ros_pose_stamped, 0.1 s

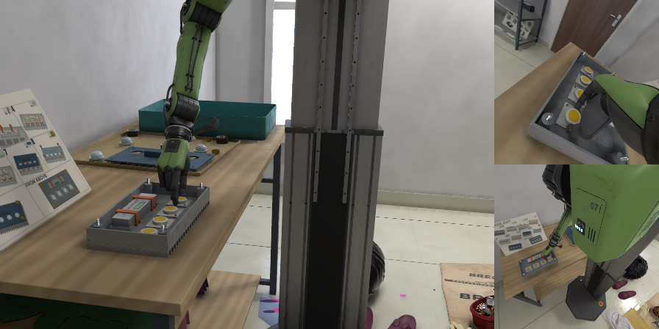R 166 -380 34, 4 4 -100, 99 -13 4, 19, tips 15 24 124, 15 71 125, 6 45 64, -10 43 56. Base. Camera 1313 -137 461, -96 -7 -28, -7 100 2
pose: {position: {x: 0.1662, y: -0.3795, z: 0.0335}, orientation: {x: -0.751, y: -0.660, z: -0.031, w: 0.001}}
gripper: {position: 0.0193}
thumb: {thumb_x: 0.0152, thumb_y: 0.0235, thumb_z: 0.1240}
index: {index_x: 0.0155, index_y: 0.0711, index_z: 0.1249}
middle: {middle_x: 0.0064, middle_y: 0.0445, middle_z: 0.0635}
ring: {ring_x: -0.0099, ring_y: 0.0426, ring_z: 0.0560}
base: {forward: 0.0000, left: 0.0000, turn_left: 0.000}

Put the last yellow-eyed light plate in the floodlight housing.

pose: {position: {x: 0.1663, y: -0.3800, z: 0.0332}, orientation: {x: -0.751, y: -0.660, z: -0.030, w: 0.002}}
gripper: {position: 0.0042}
thumb: {thumb_x: 0.0152, thumb_y: 0.0285, thumb_z: 0.1230}
index: {index_x: 0.0155, index_y: 0.0651, index_z: 0.1239}
middle: {middle_x: 0.0064, middle_y: 0.0445, middle_z: 0.0655}
ring: {ring_x: -0.0099, ring_y: 0.0426, ring_z: 0.0580}
